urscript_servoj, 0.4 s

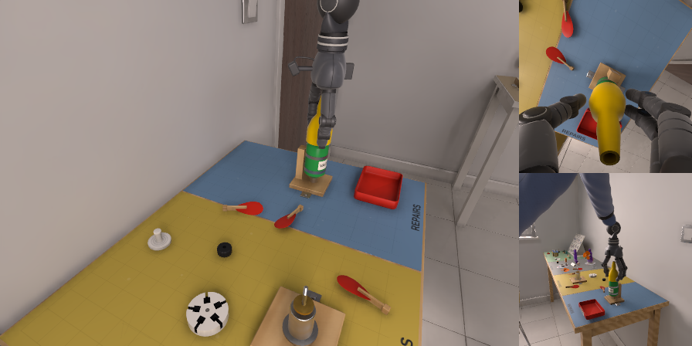R joints 141 36 -135 119 -62 29 -127, 664 -236 154, 1 0 -100, 36 -93 0, 66, tips 0 -45 176, 15 44 178, -15 44 178. Torso joints 506. Base. Camera 536 401 436, 34 -77 -54, -91 -41 1
servoj([2.4614, 0.6332, -2.3534, 2.0801, -1.0837, 0.5015, -2.2113])
rq_move(145)
set_thumb([0.000, -0.045, 0.176])
set_index([0.015, 0.044, 0.178])
set_middle([-0.015, 0.044, 0.178])
set_torso([0.506])
set_base([0.000, 0.000, 0.0000])

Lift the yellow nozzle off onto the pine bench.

servoj([2.4067, 0.6683, -2.2696, 2.0724, -1.1645, 0.4815, -1.8961])
rq_move(144)
set_base([0.000, 0.000, -0.0004])
